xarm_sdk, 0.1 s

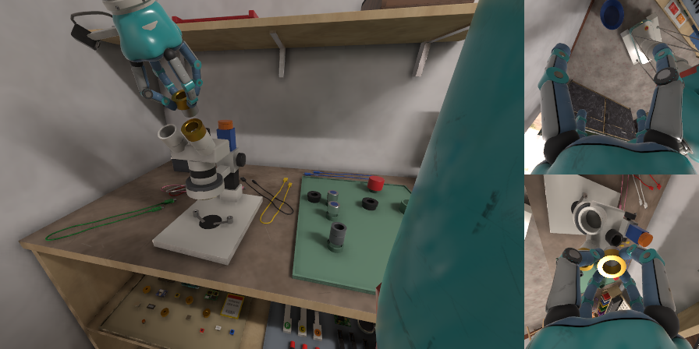R 468 -281 329, 19 -50 -85, -18 -87 47, 33, tips 0 -23 123, 23 0 123, 0 23 123, -23 0 123. L 374 303 485, -5 1 -100, 28 -96 -2, 126, tips 0 73 123, 73 0 123, 0 -73 123, -73 0 123. Base. Head -53 24. Camera 133 -73 342, 55 -73 -41, -80 -61 0
right.set_servo_cartesian([468.2, -281.0, 328.7, 151.3, -14.7, -4.0])
right.set_gripper_position(222)
right.move_thumb(0.0, -22.9, 122.5)
right.move_index(23.2, 0.0, 122.8)
right.move_middle(0.0, 23.5, 122.5)
right.move_ring(-23.1, 0.0, 122.9)
left.set_servo_cartesian([374.2, 302.5, 485.3, -178.9, 2.5, 16.0])
left.set_gripper_position(850)
left.move_thumb(0.0, 72.7, 123.1)
left.move_index(72.8, 0.0, 123.1)
left.move_middle(0.0, -72.8, 123.1)
left.move_ring(-72.8, 0.0, 123.1)
base.move(0.0, 0.0, 0.0)
head.move(-52.7, 24.1)

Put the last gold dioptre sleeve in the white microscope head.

right.set_servo_cartesian([482.9, -242.8, 318.2, 148.4, -16.7, -4.0])
right.set_gripper_position(122)
right.move_thumb(0.0, -10.3, 116.5)
right.move_index(3.4, 0.0, 113.6)
right.move_middle(0.0, 4.5, 113.7)
right.move_ring(-2.5, 0.0, 113.1)
left.set_servo_cartesian([373.5, 302.5, 485.7, -179.0, 2.5, 16.0])
base.move(0.1, -0.2, 0.0)
